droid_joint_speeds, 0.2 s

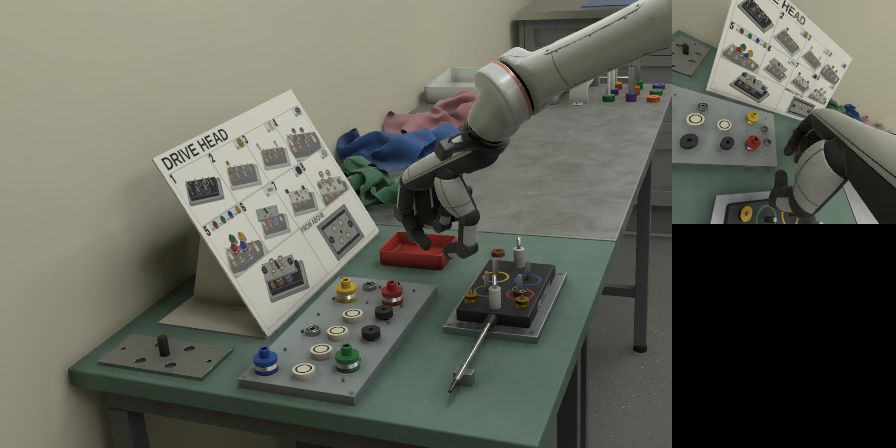R joints 41 0 115 -14 33 -1, 491 -358 79, -1 0 -100, 71 -70 0, 16, tips 24 40 155, 24 93 156, 9 62 105, -14 58 93, -30 55 84. Torso joints 357. Base. Camera 444 875 599, 15 -93 -35, -99 -12 -9

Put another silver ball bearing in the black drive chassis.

[-0.14, 0.57, -0.55, -0.12, 0.01, 0.16, 0.89, 0.000, 0.000, 0.000, 0.000, 0.000, 0.000, 0.000, 0.000, 0.000, 0.000, 0.000, 0.000, 0.000, 0.000, 0.000, 0.000, 0.000, 0.000, 0.00]
